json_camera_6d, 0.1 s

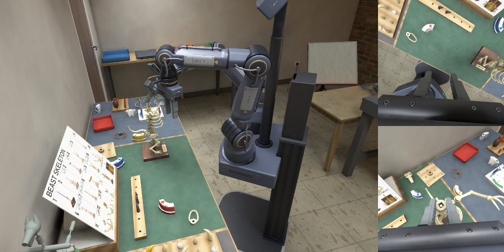R -206 -138 1255, -61 57 56, 28 -50 82, 19. L -68 -52 987, 5 86 51, -60 -38 70, 37. Base. Camera 849, -5 -86 -51
{"right": {"position": [-0.206, -0.138, 1.255], "rotation": [-0.743, -0.653, -0.146, 0.280, -0.502, 0.819], "gripper": 0.019}, "left": {"position": [-0.068, -0.052, 0.987], "rotation": [-0.799, 0.343, -0.495, -0.600, -0.385, 0.701], "gripper": 0.037}, "base": [0.000, 0.000, 0.000]}

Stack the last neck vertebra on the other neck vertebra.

{"right": {"position": [-0.206, -0.127, 1.262], "rotation": [-0.742, -0.654, -0.148, 0.279, -0.502, 0.819], "gripper": 0.000}, "left": {"position": [-0.068, -0.052, 0.987], "rotation": [-0.799, 0.342, -0.495, -0.600, -0.384, 0.702], "gripper": 0.037}, "base": [0.000, 0.000, 0.000]}
